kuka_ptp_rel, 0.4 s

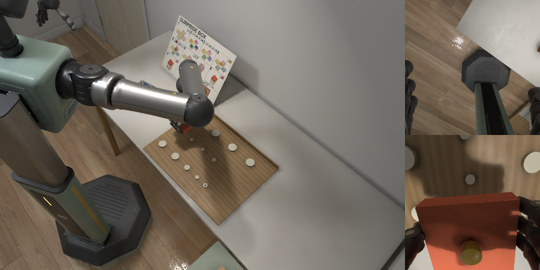R joints 72 95 -91 125 -73 -8 -30, 312 -453 125, -1 2 -100, -86 51 2, 96, tips 0 -60 145, 23 53 146, 0 53 146, -23 54 146. L joints 131 39 -107 117 -84 32 -105, 449 182 396, 0 0 -100, 0 -100 0, 126, tips 0 76 145, 23 -74 147, 0 -74 147, -23 -74 147. Torso joints 806. Base. Camera -494 -779 1252, 55 17 -82, 31 -95 1

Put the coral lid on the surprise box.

R: PTP_REL {A1 7.38, A2 -20.19, A3 -4.71, A4 1.19, A5 -5.54, A6 -2.83, A7 13.85}
R: GRIP(81.3)
R: SET_thumb({thumb_x 0.0, thumb_y 3.9, thumb_z -0.7})
R: SET_index({index_x 0.0, index_y -1.6, index_z -0.7})
R: SET_middle({middle_x 0.0, middle_y -1.6, middle_z -0.8})
R: SET_ring({ring_x 0.0, ring_y -0.5, ring_z -0.7})
L: PTP_REL {A1 0.12, A2 0.02, A3 0.08, A4 0.10, A5 -0.06, A6 0.11, A7 0.07}
